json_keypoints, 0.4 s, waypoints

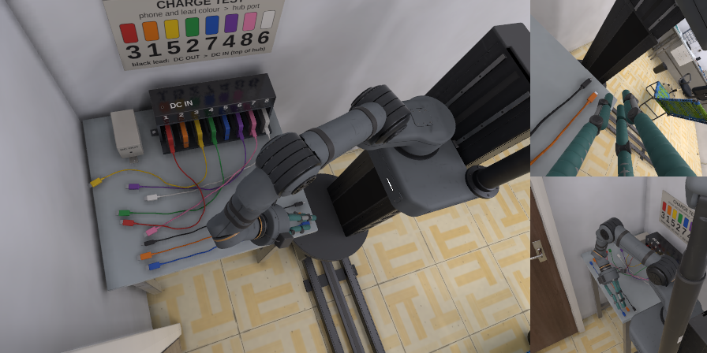R 340 109 66, -82 0 -57, -57 -1 82, 23. Base. Camera 678 267 960, -27 -32 -91, -94 30 17
{"arm": {"points": [438.3, 108.6, 135.1, 352.4, 108.8, 48.7, 327.7, 108.5, 83.9]}, "base": [0.0, 0.0, 0.000]}

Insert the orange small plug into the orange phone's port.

{"arm": {"points": [449.4, 77.0, 91.6, 363.7, 75.6, 5.0, 338.9, 75.2, 40.1]}, "base": [0.0, -0.3, 0.000]}
